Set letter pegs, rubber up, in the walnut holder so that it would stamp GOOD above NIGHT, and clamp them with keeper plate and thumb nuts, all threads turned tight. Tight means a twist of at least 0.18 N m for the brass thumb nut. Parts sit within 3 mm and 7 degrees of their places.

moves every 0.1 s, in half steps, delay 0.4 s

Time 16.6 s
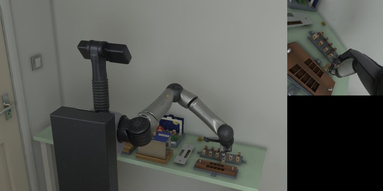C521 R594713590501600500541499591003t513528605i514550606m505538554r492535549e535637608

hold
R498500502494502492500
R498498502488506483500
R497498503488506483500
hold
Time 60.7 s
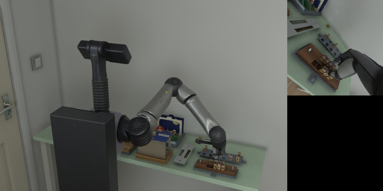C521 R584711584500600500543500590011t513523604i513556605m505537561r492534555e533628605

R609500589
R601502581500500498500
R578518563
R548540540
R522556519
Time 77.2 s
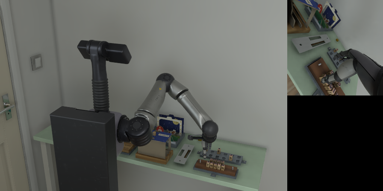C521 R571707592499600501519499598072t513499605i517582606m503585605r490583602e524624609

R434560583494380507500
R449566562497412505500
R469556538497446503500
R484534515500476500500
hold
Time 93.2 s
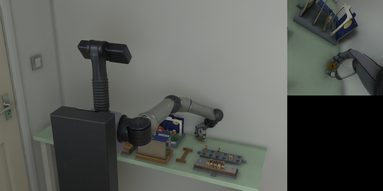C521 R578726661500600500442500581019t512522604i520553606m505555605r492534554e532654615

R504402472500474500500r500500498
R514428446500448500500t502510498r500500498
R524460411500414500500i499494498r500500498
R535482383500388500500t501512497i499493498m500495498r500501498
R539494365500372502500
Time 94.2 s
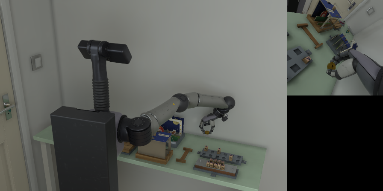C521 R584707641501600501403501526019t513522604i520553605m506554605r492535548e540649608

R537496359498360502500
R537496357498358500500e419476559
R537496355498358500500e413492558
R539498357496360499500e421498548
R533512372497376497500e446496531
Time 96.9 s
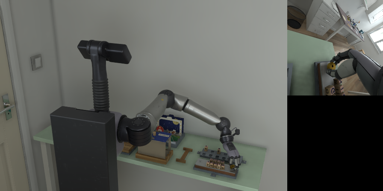C521 R602718578500600500530500404019t513522605i520553606m506554605r492536547e525648618

R496500501500646500500
R496500501500646502500
R496500501500646502500t504512497
R498498502500646502500e577496397
R498498502500646500500e568476401
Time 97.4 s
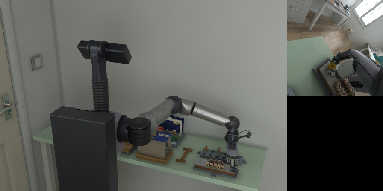C521 R602719578500600501472501404019t512523604i520553605m506555605r492536547e536655612

R498498502502646500500e551460411
R498498502502646500500
R500500502502648500500
R499500504502648500500
R499500504502646500500
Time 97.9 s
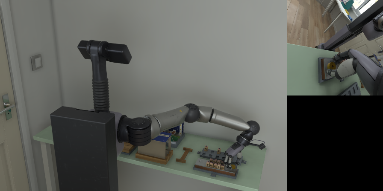C521 R602719578501600499403501475019t513522604i520553605m506555605r492536547e553656594

R500498502502646500500
R500498502502646502500
R502498502500646502500
R502500502500644500500e460440532
R500500500500644500500m499497499
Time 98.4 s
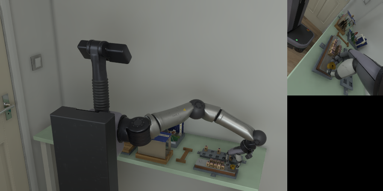C521 R602719579501600500429501571019t514522605i520553605m506554605r492536547e556647585

R500500500500644500500
R500500500500646500500
R500500500500646500500
R500500500498646500500
R500500500498644500500
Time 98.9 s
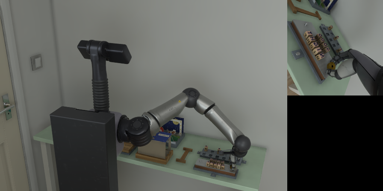C521 R603719579500600500524500597019t514522605i520553605m505553604r492536547e549634590

R498500500498642500500
R498500500500640500500
R500500500498640498500
R500498500498642500500
R498498500498644500500t501512497e545488437
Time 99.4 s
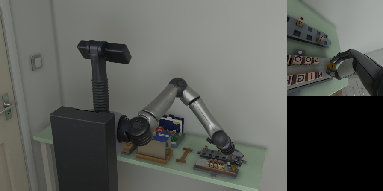C521 R603719578500600500596500529019t514522605i520553605m505554605r492536547e536627602

R498498502500646502500
R498500502500646502500
R496500501500640502500e556558486
R495500503500602502500
R497498503500558502500
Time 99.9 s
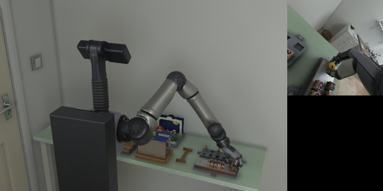C521 R603719578501600500575500434019t514522605i520553605m505553604r492536547e536618594

hold
hold
hold
hold
R500500500
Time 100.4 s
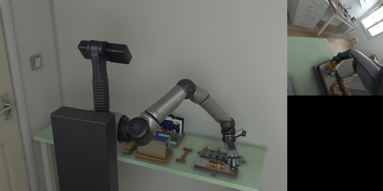C521 R602719578500600500503500400019t513522604i520553605m505554605r492536547e545626590

hold
R502502500
hold
hold
Rt503512497i498492498m501496499
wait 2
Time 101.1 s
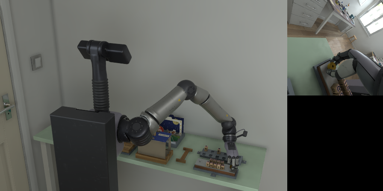C521 R602719578500600500498500400019t512523604i520553606m505554605r492536547e545627590

Rt502507499i499496499m500498500
R500502502500490500500t500501500i500499500m499500500
R502502500500450500500t500499500i500501500m499501500
R502500500500406498500t500498500i500503500m500503500
R502498500500374498500t500496500i500504500m500504500e453446508
R498498502500360500500t500493500i500510500m500506500r500499502
R498498502500358500500i500507500m500505500r500499504
R496500501500358502500r500499504
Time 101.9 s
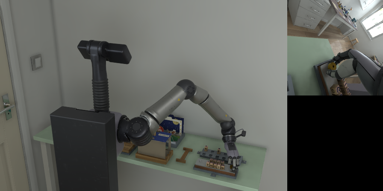C521 R603719578500600500511500401022t512521605i520554606m504556605r492536547e545626591

R493500503502360502500t501500500r500499505e460538575
R493498505502358502500r500499504
R495498505502356500500r500499503
R497496503500354498500t499501500r500499502
R500496502500354498500
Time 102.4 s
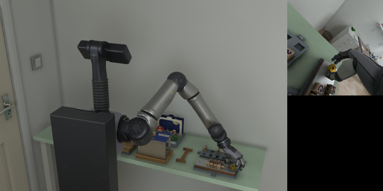C521 R604719578501600499589499454036t512514605i520563606m505562605r492535551e535619595

R498496502502354498500i500500499
R496498501502356498500
R496498499502356498500
R498498500502356498500
R498498500502354500500
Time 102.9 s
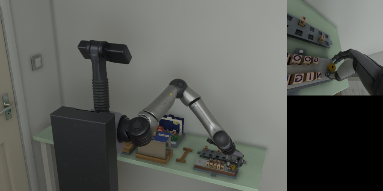C521 R603719579500600499586501551035t512516605i520564606m505563605r492534555e537629602

R496498499502354500500
R497498497500356500500
R497498497500356500500
R497498497500356500500
R496498499500356502500
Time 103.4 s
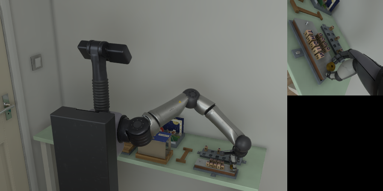C521 R603719579501600500500500600035t512516605i520563605m505563605r492534555e551637590

R496498499500356500500
R496498499500356500500
R496498499500356500500
R498498500500356500500e471512557
R498498500500356500500m501501500e451506579
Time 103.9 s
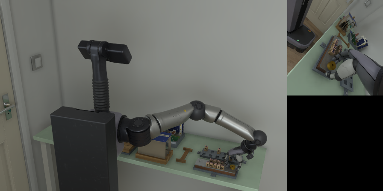C521 R602719579500600500414500551035t512516605i520563605m505563605r492534555e557649585

R499500496500356500500
R498498498500354500500
R498498500500354500500
R498498500498354500500e399484590
R498498498498354500500e393486580
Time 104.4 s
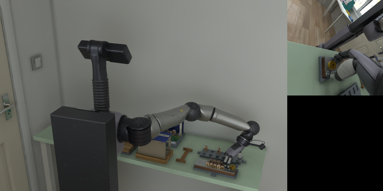C521 R602719579501600501411501454035t512516605i520564605m505562605r492534555e552655594

R498498498498360498500
R498496498498396498500i500499501
R498496498498440498500
hold
hold
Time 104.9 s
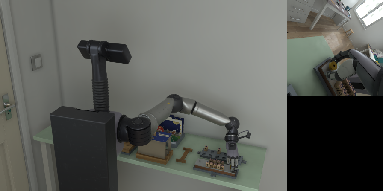C521 R602719579499600501484501401035t512516605i520563605m506563605r492534555e534652613

hold
hold
hold
hold
R496498499
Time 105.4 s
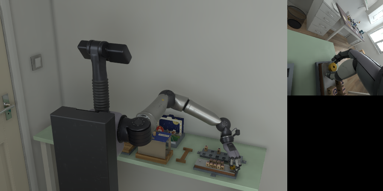C521 R603719578500600500530500405034t512516605i520563606m506563605r492534555e526648618

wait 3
R496496499t500504500i500495500m500497500
R496494499500502500500t500505500i500493500m500495500
R494494499500504500500t500505500i500493499m500495500
R494494499500506500500t500505500i500493499m500495500
R496496499500508500500t500505500i500494500m500495500
R496496499500518500500t500499500i500499500m500495500
R498496500500554500500t500501500i500498500m500499500
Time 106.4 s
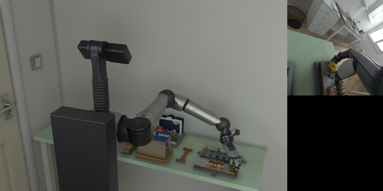C521 R602719578500600500529500404029t512519605i520559606m506561605r492534555e526648618

R498498500500596500500t501506499i499496499m500498499
R498498500500626500500t501511497i499494498m499496498r500500498
R498498500500640500500t501513496i499493497m499494497
R496498499500642502500i499493498r500500497
R496496501500644502500t502510497
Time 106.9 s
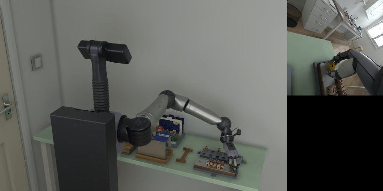C521 R602718578500600500518500402022t512521605i520555606m506556606r492534555e527649617

R494496501500644502500r500500498
R494496501500644502500r500500498e572490402
R496496499500644502500e559472403
R496496501500644500500t501511497m500496499r500500498
R498496502500644500500e526454438
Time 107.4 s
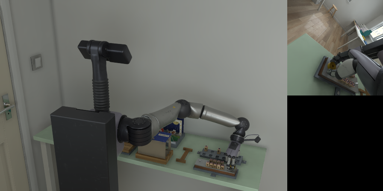C521 R602719578501600501439501421019t512523604i520554605m505555605r492534553e545657604

R498496502500644500500r500501498
R498496502502644502500
R498496502502644502500
R498496502502644500500r500501499
R498496502500644500500
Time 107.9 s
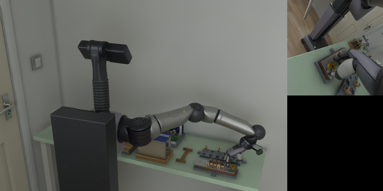C521 R602719578501600500402501521019t512523604i520553606m505555605r492534550e556652587

R498496502500644500500
R500498500500644500500t502511497r499501499
R500498500500644500500
R500498498500644500500
R500498500500644502500
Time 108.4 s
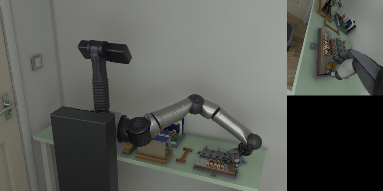C521 R602719579500600500467500594019t512523604i520553606m505555605r492535548e554641586

R498496500500644500500
R496498499500644500500
R497498497498644500500
R496498499498644500500
R498498498498644500500
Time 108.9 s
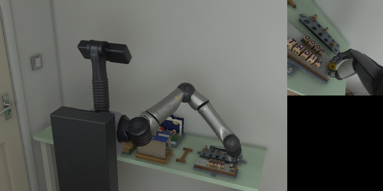C521 R602719578500600500563500577019t512523604i520553606m505555605r491536547e544630595

R500496500498642498500
R500496500498642498500
R498496500500642500500
R496496501500644502500t503512498e553520459
R496496501502644502500
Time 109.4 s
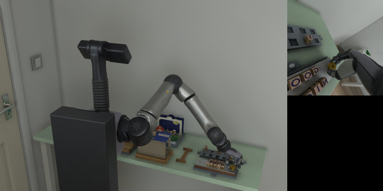C521 R602719578499600500600501496019t512523604i520554606m505555605r491536547e531623603

R494496501500636502500
R493498503500598502500
R495498503500554502500
Ri498493497
hold
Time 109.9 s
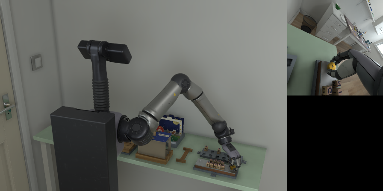C521 R602719578501600500540500408019t512523604i520553606m505555605r491536547e540620592

hold
hold
R498496500500498500500t501505499i499496499m500498499
R498496500500490500500t500499500i501500500m500499500
R498496498500452500500t500498500i500501500m500501500e484474498
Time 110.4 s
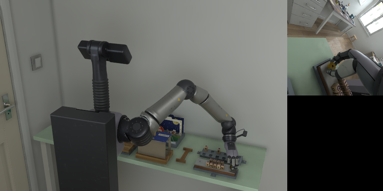C521 R602719578500600500498500400019t513523605i520554605m505555605r491536547e544626591

R498498498500408500500t500498500i500503500m500503500
R498498500500374500500t500497500i500504500m500504500e456446504
R498498500500360500500t500494500i500507500m500507500r500499502
R498498502500358500500t500494499m500505500r501498505
R496498501500358500500t500497500i500504500r501498506
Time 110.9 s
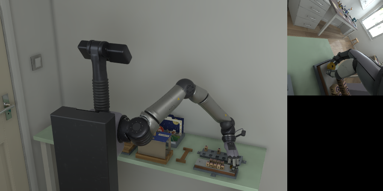C521 R602719578500600500511500401022t513521605i520555605m505556605r491536547e544625591

R493500503500358500500r500499505e457540578
R493498505502358502500r500500504
R495496505502356500500
R497496503502356498500e546548494
R498496500502354498500
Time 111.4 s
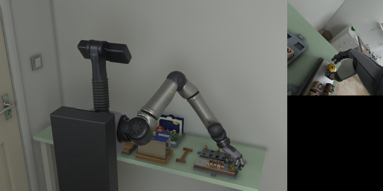C521 R603719578500600499589499453035t513515604i520563605m505563605r492534552e534618595

R498496500502354498500
R498498502502354498500
R498498500502356498500
R500498500502356500500
R498498500502356500500
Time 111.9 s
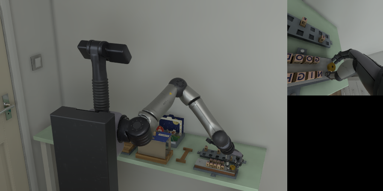C521 R602719578500600499586501551035t513515605i520563605m505563605r492534555e537628601

R498498498502356500500
R497498497502356500500
R497498497500356500500
R496498499500356500500
R498498500500356500500
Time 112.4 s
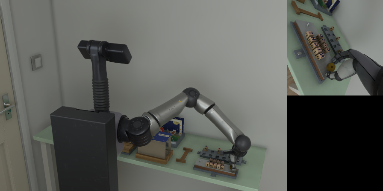C521 R602719579500600499500501600035t513515605i520563605m505563605r492534555e550635590

R498498500500356500500
R498498500500356500500
R498498500500356500500
R496498501500356502500
R496498499500356502500
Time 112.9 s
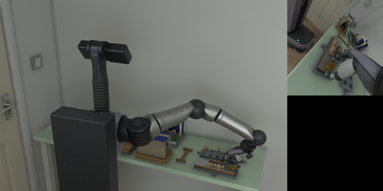C521 R602719578501600500414501552035t513515605i520563605m505563605r492534555e556648585

R497500497500356500500
R497500497500354500500m501503501
R498496500500354500500m501501500e404488597
R498496500498354500500e395496593
R498496498498354498500
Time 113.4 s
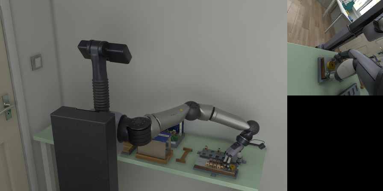C521 R602719578500600500411500454036t513514605i520563605m505562605r492534555e552654595

R498496498498358498500
R498494498498396498500
R497494497498440498500
hold
hold
